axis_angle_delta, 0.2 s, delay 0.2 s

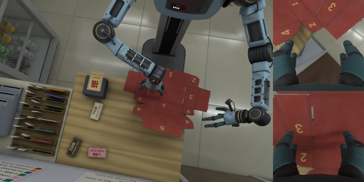R 462 -92 886, 9 -3 -100, 9 100 -2, 112, tips 18 -66 131, 19 66 131, -19 66 131, -19 -66 131. L 578 244 955, 4 -55 -84, -59 67 -46, 112, tips 19 66 131, 19 -66 131, -19 -66 131, -19 66 131. Base. Camera 714 -137 1919, -21 -4 -98, -16 99 0

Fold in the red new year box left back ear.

right position: -0.1 -1.0 -2.8; rotation: -0.01 0.99 -0.14 5.2; gripper: 11.2; thumb: 0.1 -0.1 -0.1; index: 0.0 0.0 0.0; middle: 0.0 0.0 0.0; ring: 0.0 0.0 0.0
left position: 3.8 0.5 -4.1; rotation: 0.68 -0.37 -0.64 38.9; thumb: 0.0 -0.1 0.0; middle: 0.0 0.0 0.0; ring: 0.0 0.0 0.0
base: 0.0 0.0 0.0
